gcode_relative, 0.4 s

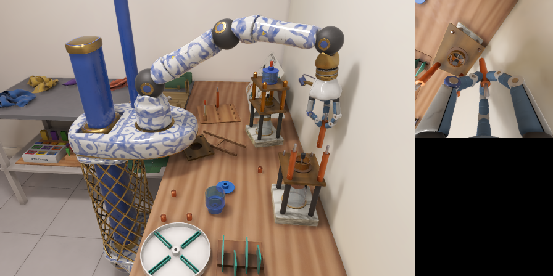R 659 -180 324, 14 0 -99, 99 10 14, 11, tips 0 -11 146, 12 7 146, -14 8 146. Base. Camera 368 -997 762, -8 84 -53, 100 9 -1

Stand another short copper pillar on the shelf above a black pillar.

G91 G1 X-4.8 Y5.5 Z-1.0 A-0.7 B0.6 C0.0 S0.5
